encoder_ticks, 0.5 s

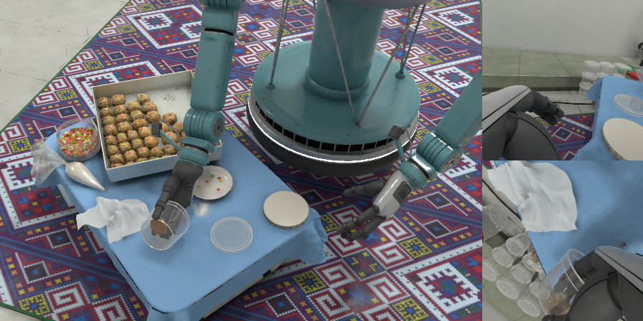R joints 31 0 -3 35 16 19 169, 591 -262 84, 99 -6 9, 9 0 -100, 31, tips 15 24 124, 21 69 125, 4 70 125. L joints 32 18 -65 42 27 28 61, 420 87 39, 3 -75 -66, -100 -4 0, 92, tips 15 7 124, 21 -100 125, 4 -100 125. Torso joints 23. Camera 1102 39 851, -67 -18 -72, -28 96 2
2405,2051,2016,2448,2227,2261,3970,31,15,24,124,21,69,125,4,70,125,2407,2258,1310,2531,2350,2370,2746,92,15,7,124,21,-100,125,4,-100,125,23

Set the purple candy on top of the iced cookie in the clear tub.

2368,2015,2111,2599,2188,2062,3917,16,15,31,123,21,66,124,4,67,125,2407,2258,1309,2530,2350,2371,2747,92,15,7,124,21,-100,125,4,-100,125,23
